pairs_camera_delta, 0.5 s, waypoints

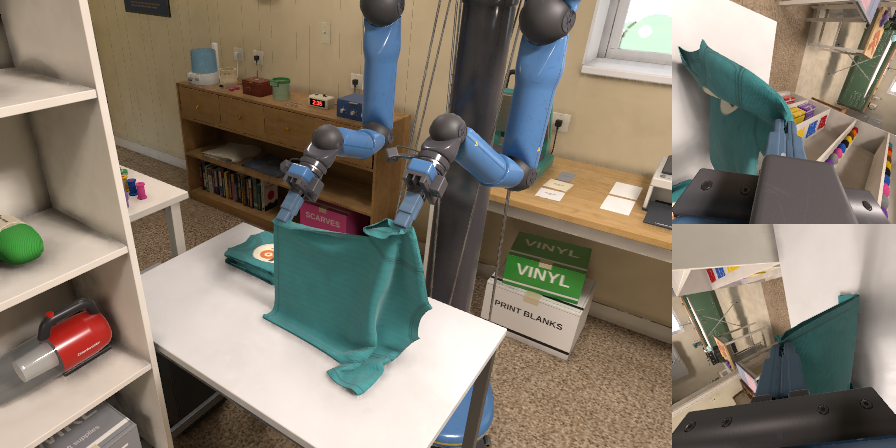R -121 -14 1209, -45 86 -23, 38 42 83, 4. L 133 -3 1025, -46 86 -23, -37 -42 -83, 3. Base. Camera 823, 2 -88 -47

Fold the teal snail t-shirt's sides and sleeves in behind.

R: position x=+9 y=+9 z=+19 rotation rx=+1.6 ry=+0.4 rz=-0.8 grip=-4 | L: position x=+11 y=+8 z=+21 rotation rx=+1.6 ry=+0.4 rz=-0.8 grip=-3 | base forward=+0 left=+0 turn_left=+0.0
